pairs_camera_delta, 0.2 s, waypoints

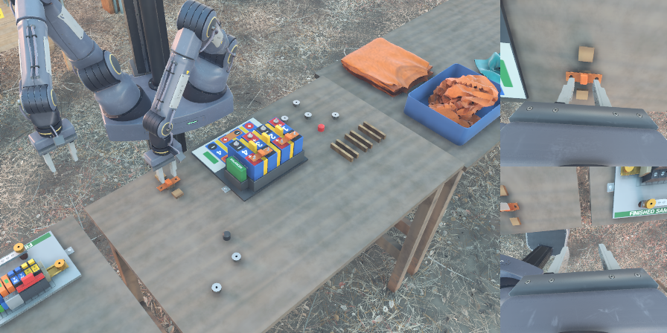R -534 -14 1395, 1 70 72, -76 47 -45, 57. L -268 29 1583, 0 69 72, -76 47 -45, 35. Base. Camera 1213, 0 -69 -72

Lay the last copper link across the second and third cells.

R: position x=+0 y=+0 z=+0 | L: position x=+0 y=+11 z=+13 rotation rx=+0.0 ry=+0.0 rz=+0.0 | base forward=+0 left=+0 turn_left=+0.0
